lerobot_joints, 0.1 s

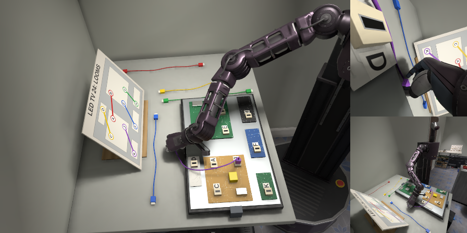R joints 44 50 -64 60 21 -65 59, 501 -492 14, -28 -34 -90, 77 -64 0, 15, tips 12 21 104, 13 59 106, 6 36 62, -8 34 55, -18 33 50. Torso joints 752. Base. Camera 1019 -71 1040, -50 -38 -78, -55 83 -6
{"j1.pos": 43.5, "j2.pos": 49.8, "j3.pos": -63.6, "j4.pos": 60.3, "j5.pos": 21.2, "j6.pos": -65.1, "j7.pos": 59.3, "grip.pos": 18, "thumb_x.pos": 12.5, "thumb_y.pos": 20.7, "thumb_z.pos": 104.4, "index_x.pos": 12.7, "index_y.pos": 59.4, "index_z.pos": 105.6, "middle_x.pos": 5.5, "middle_y.pos": 36.4, "middle_z.pos": 61.9, "ring_x.pos": -8.3, "ring_y.pos": 33.7, "ring_z.pos": 55.4, "little_x.pos": -18.0, "little_y.pos": 33.0, "little_z.pos": 50.4, "t1.pos": 751.6, "forward.pos": 0.0, "left.pos": 0.0, "turn_left.pos": 0.0}

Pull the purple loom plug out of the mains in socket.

{"j1.pos": 43.6, "j2.pos": 49.8, "j3.pos": -63.6, "j4.pos": 60.0, "j5.pos": 21.1, "j6.pos": -64.9, "j7.pos": 59.3, "grip.pos": 11, "thumb_x.pos": 12.5, "thumb_y.pos": 24.7, "thumb_z.pos": 104.4, "index_x.pos": 12.7, "index_y.pos": 53.4, "index_z.pos": 105.6, "middle_x.pos": 5.5, "middle_y.pos": 36.2, "middle_z.pos": 61.5, "ring_x.pos": -8.3, "ring_y.pos": 33.6, "ring_z.pos": 55.3, "little_x.pos": -17.9, "little_y.pos": 33.1, "little_z.pos": 50.4, "t1.pos": 751.6, "forward.pos": 0.1, "left.pos": 0.2, "turn_left.pos": 0.0}
